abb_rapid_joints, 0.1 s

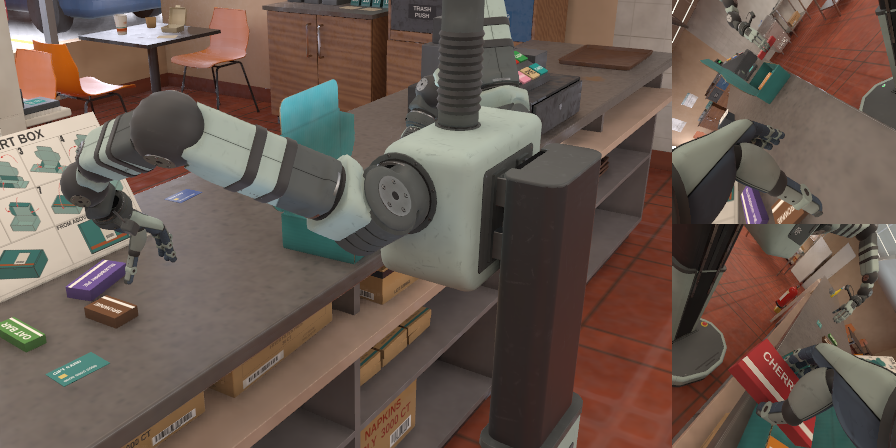R joints 158 20 -44 125 -42 -46 -109, 313 -312 1079, 0 0 -100, 5 100 0, 50, tips 13 9 104, 18 72 106, 4 72 105, -11 71 102. L joints 142 48 19 97 20 -52 -115, 465 277 1082, 1 0 -100, -5 100 0, 81, tips 13 10 103, 18 -88 105, 3 -89 106, -10 -90 102. Torso joints 817. Base. Camera -475 1049 1654, 54 -75 -39, -81 -58 -2
T_ROB_R: MoveAbsJ [157.6,19.6,-43.8,124.9,-41.9,-46.0,-109.0], vmax, fine, tool0;
T_ROB_R: g_MoveTo 49.7;
T_ROB_R: Set_thumb [13.1,9.2,104.4];
T_ROB_R: Set_index [17.5,71.5,105.6];
T_ROB_R: Set_middle [3.9,71.6,105.3];
T_ROB_R: Set_ring [-11.1,71.4,102.3];
T_ROB_L: MoveAbsJ [142.3,47.9,18.9,97.1,20.3,-52.0,-114.8], vmax, fine, tool0;
T_ROB_L: g_MoveTo 80.6;
T_ROB_L: Set_thumb [12.8,9.7,103.5];
T_ROB_L: Set_index [17.6,-87.8,104.7];
T_ROB_L: Set_middle [3.3,-88.6,105.7];
T_ROB_L: Set_ring [-10.4,-89.5,102.0];
Set_torso [816.5];
Set_base [0.0,0.0,0.0];

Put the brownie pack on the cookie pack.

T_ROB_R: MoveAbsJ [157.8,19.5,-44.0,125.2,-41.9,-46.1,-109.1], vmax, fine, tool0;
T_ROB_R: g_MoveTo 34.9;
T_ROB_R: Set_thumb [12.8,26.7,102.3];
T_ROB_R: Set_index [17.4,62.3,104.6];
T_ROB_R: Set_middle [3.4,65.5,104.5];
T_ROB_R: Set_ring [-10.6,69.3,102.1];
T_ROB_L: MoveAbsJ [130.6,41.3,24.1,81.3,15.3,-58.2,-112.5], vmax, fine, tool0;
T_ROB_L: Set_thumb [12.9,10.3,103.5];
T_ROB_L: Set_index [17.6,-88.8,104.5];
T_ROB_L: Set_middle [3.3,-89.0,105.6];
T_ROB_L: Set_ring [-10.4,-89.6,102.0];
Set_base [0.1,0.1,0.0];
